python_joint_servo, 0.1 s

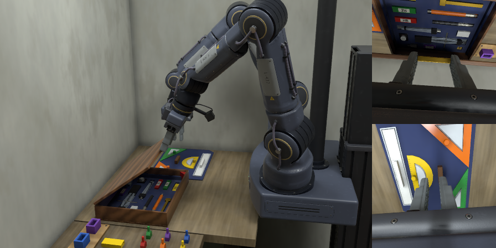R joints -40 42 -39 102 7 46 94, 461 -139 122, 0 0 -100, 100 -1 0, 16. L joints -24 14 -3 122 -48 36 55, 430 133 203, 41 0 -91, 0 100 0, 50. Torso joints 484. Base. Camera 92 1321 695, 21 -92 -33, -98 -22 -3
right.servo_j([-0.698, 0.732, -0.682, 1.779, 0.119, 0.806, 1.635])
right.gripper.move(0.016)
left.servo_j([-0.419, 0.251, -0.045, 2.136, -0.830, 0.624, 0.953])
left.gripper.move(0.050)
torso.move(0.484)
base.move(0.000, 0.000, 0.000)

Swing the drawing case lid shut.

right.servo_j([-0.697, 0.733, -0.682, 1.778, 0.120, 0.806, 1.635])
left.servo_j([-0.475, 0.304, -0.127, 2.277, -1.047, 0.481, 1.206])
left.gripper.move(0.041)
